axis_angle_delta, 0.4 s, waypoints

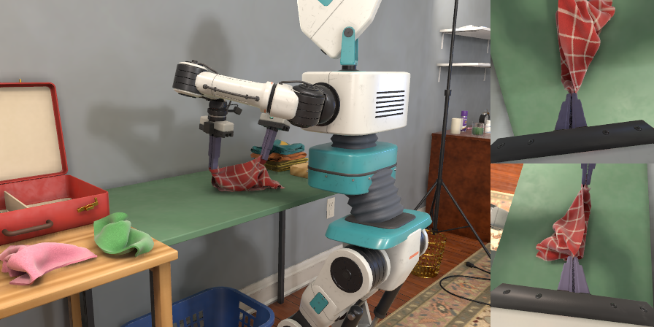R 485 -91 104, 6 36 -93, 100 -5 5, 2. L 505 156 104, 14 0 -99, -99 2 -14, 2. Base. Camera -621 1139 421, 69 -70 -20, -71 -70 0

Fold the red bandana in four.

right position: -0.3 -0.4 3.1; rotation: -0.83 -0.54 -0.13 2.9; gripper: 0.0
left position: -0.5 0.3 3.2; rotation: -0.27 0.95 0.14 0.1; gripper: 0.0
base: 0.0 0.0 0.0
